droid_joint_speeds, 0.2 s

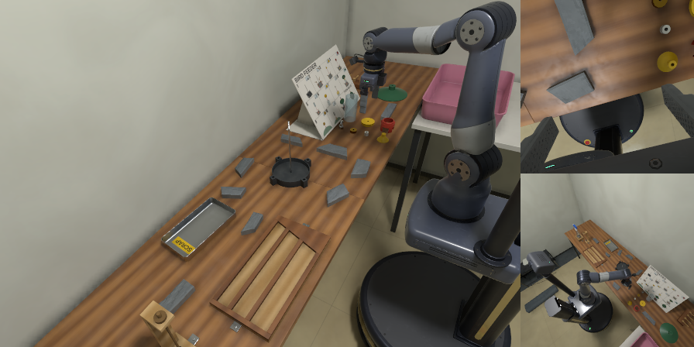R joints 25 18 85 0 77 -25, 429 -172 243, 0 0 -100, 0 -100 0, 110. Torso joints 464. Base. Camera 97 928 866, 48 -60 -64, -82 -56 -10

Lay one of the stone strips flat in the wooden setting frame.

[0.12, 0.08, -0.04, 0.00, -0.04, -0.05, 0.36, 0.000, 0.000, 0.000, 0.00]
